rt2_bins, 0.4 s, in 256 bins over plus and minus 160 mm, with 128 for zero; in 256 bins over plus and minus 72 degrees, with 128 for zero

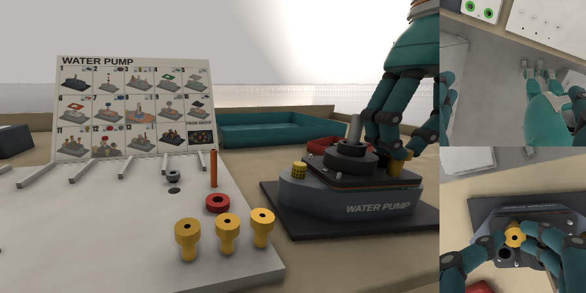R 280 -372 111, -1 0 -100, 40 92 0, 15, tips 0 -16 144, 12 16 146, -12 16 145. L 344 275 398, 0 0 -100, 0 -100 0, 126, tips 0 75 145, 12 -74 147, -12 -74 147. Base. Head -29 18. Camera 190 -45 189, 83 -45 -31, -48 -88 0

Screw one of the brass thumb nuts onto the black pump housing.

0 128 128 128 128 128 123 254 128 128 128 128 128 128 128 128 128 128 128 128 128 128 128 0 128 128 128 128 128 128 128 128 128 128 128 128 128 128
